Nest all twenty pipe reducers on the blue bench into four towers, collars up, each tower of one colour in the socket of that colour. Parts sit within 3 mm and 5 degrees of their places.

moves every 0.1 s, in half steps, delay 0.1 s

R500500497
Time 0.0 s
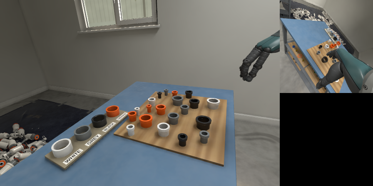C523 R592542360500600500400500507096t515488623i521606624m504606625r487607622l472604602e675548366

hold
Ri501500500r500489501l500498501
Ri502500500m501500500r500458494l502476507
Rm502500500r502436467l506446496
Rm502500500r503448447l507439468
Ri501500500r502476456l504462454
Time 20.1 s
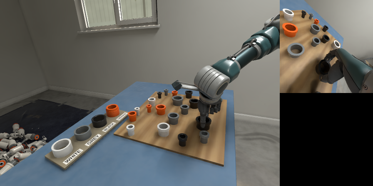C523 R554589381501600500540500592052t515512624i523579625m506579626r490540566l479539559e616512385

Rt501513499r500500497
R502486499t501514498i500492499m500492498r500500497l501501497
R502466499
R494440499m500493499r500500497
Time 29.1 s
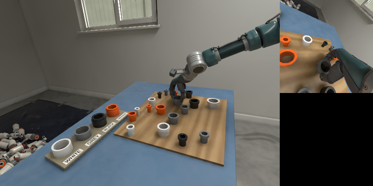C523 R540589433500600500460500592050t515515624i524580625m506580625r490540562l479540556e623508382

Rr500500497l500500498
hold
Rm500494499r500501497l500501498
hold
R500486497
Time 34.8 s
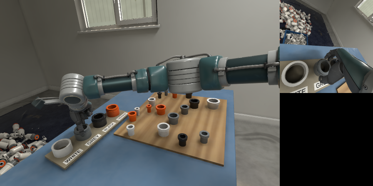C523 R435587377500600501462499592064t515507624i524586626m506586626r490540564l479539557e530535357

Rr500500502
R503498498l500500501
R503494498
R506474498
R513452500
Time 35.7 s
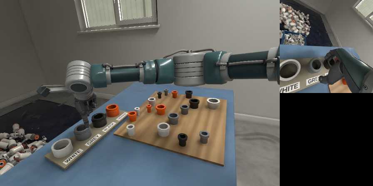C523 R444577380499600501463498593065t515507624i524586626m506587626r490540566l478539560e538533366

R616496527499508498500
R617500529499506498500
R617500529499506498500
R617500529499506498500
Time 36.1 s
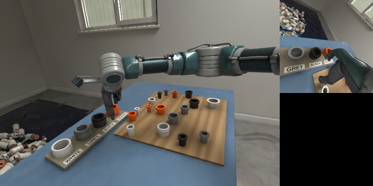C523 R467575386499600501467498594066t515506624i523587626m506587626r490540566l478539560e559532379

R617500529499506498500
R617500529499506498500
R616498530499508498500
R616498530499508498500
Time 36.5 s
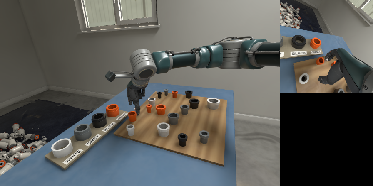C523 R491576393499600501471499596066t515506624i523587626m506587626r490540566l478539560e581528386

R615500529499506498500
R616500527499506498500
R615498529499506498500
R616498530499506498500
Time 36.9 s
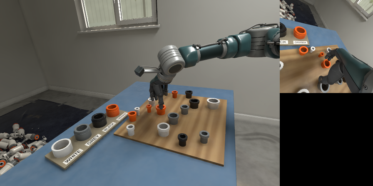C523 R515576400499600501476499597066t515506624i523587626m506587626r490540566l478539560e604519387

R615498529500506500500e603442467
R616498527500508500500e600448459
R615498529500508500500
R615498529499506498500
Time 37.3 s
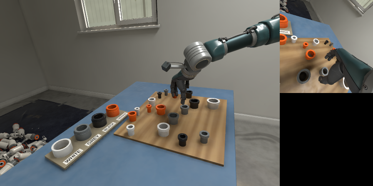C523 R538576407499600501481499598066t515506624i523587626m506587626r490540566l478539560e625507381

R615500529499506498500
R613502530500506500500
R610508529500506500500
R603516527502506499500
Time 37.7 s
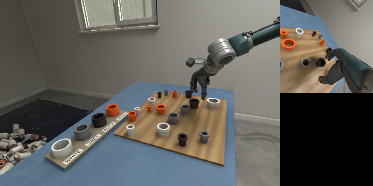C523 R562576413500600500485500599066t515506624i523587626m506587626r490540566l478539560e642496369

R577526519502506499500
R548532511
R519522505
R506508501
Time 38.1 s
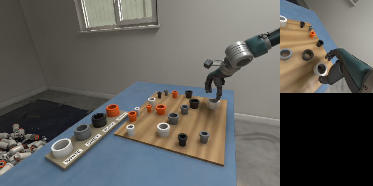C523 R580582418500600501489499599066t515506624i523587626m506587626r490540566l478539560e649492362

hold
hold
hold
R496500498
R494500499
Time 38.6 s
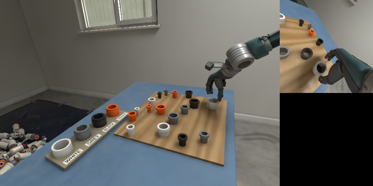C523 R580582418500600501489499599066t515506624i523587626m506587626r490540566l478539560e649492362

R494500499
hold
hold
hold
R500514497
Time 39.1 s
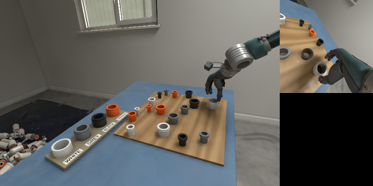C523 R579582418500600501489499599066t515506624i523587626m506587626r490540566l478539560e649493362

R502526496e499520508
R500532497e496520511
R500526497t500503500i500498500m500497500
R500518497t500509500i500492500m500492500
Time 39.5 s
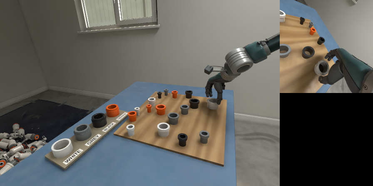C523 R579587418500600501488499599066t515506624i523587626m506587626r490540566l478539560e648495364

R499508498t500512500i500489500m500488500
Rt500512500i500489500m500489500
Rt500502500i500500499m500499499r500500499
Rt501508499i500499499m500499498r500500498l501501498
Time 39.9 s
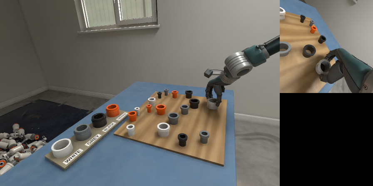C523 R579589418500600501488499599051t515513625i523579626m506579626r490540566l478539560e648496365

Rt501513498i500497499m500497498r500500497
Rm500495499r500500497l501501497
Rt500513499i499492500m500492499r500500497
R499486498m500491499r500500497l500500498
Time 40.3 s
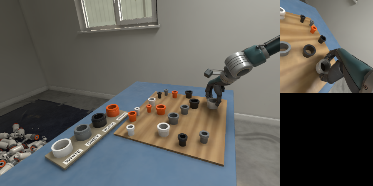C523 R580589418500600501489499599051t515515624i524581625m506580625r490540564l479540557e648496365

R499462498r500500497l500500498
R490436493r500500497l500500498
R472420486498498501500
R443428478498494501500t501514498m500494499r500501497l500501498
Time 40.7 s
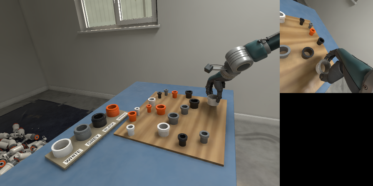C523 R579582418500600501489499599050t515514625i523579625m506579625r490540560l479540555e649493362

R416454468500490503500
R394478460500486503500
R387492457500486503500r500501498l500501498e445540557
R387496457500488503500
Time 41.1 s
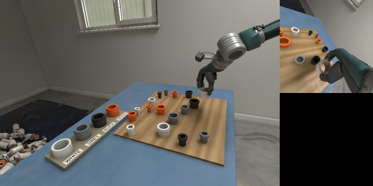C523 R561571411498600500481500598050t515514624i523579626m506579626r490541558l478541553e642495369

R387498457500488503500
R389498456500488503500r499502499
R389498456498486504500
R390498458499486506500
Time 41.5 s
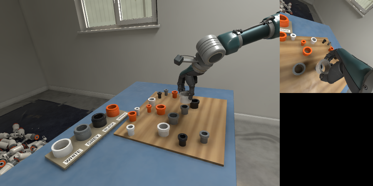C523 R540571403497600499474500596050t515514624i523579626m506579626r490542556l478542551e630503378

R390498458501486504500
R389496456500488503500
R389496456498488504500
R390498458498488504500
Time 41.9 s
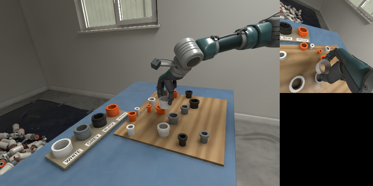C523 R517571394495600498465500594050t515514624i523579626m506579626r490543556l478542551e611514386

R392498457501486504500
R392496457501486504500e402542499
R392496457500488503500
R392496457498488504500
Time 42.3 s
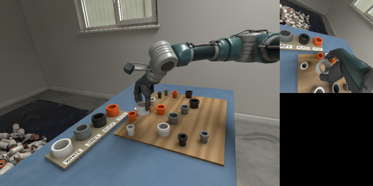C523 R494571386493600497456500590050t515514624i523579626m506579626r490543556l478542551e590525387

R392498457498488504500
R392496457499488506500
R392496457501488504500
R392498457500486503500e408510462
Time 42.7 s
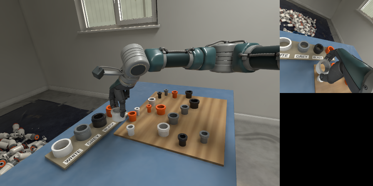C523 R471570377491599494448500586050t515514624i523579626m506579626r490543556l478542551e568532383

R392496457498486504500e409504456
R392496457499488506500e409504449
R393500458499488506500e412502444
R394504460498488504500
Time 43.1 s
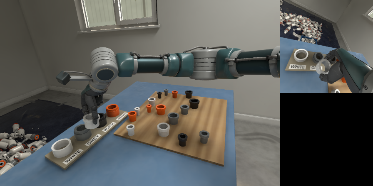C523 R448570368490599492441500580050t515514624i523579626m506579626r490543556l478542551e548533373

R397510460498488504500
R416524466501490504500
R447536480501494504500
R477534493
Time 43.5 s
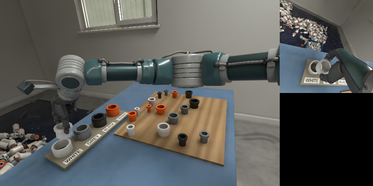C523 R427573359490599490434501575050t515514624i523579626m506579626r490543556l478542551e532533360

hold
hold
R503498498
hold
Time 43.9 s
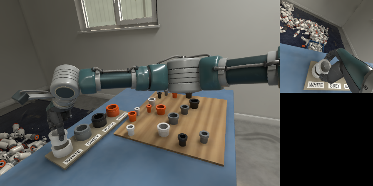C523 R423577359488599490433500574050t515514624i523579626m506579626r490543556l478542551e530535357

hold
hold
R505498496
hold
hold
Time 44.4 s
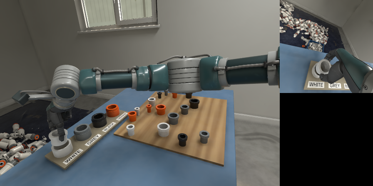C523 R424578358488599490433500574050t515514624i523579626m506579626r490543556l478542551e530535357

hold
R503504498501500502500
R503508498505500504500
R503510498
R502508499
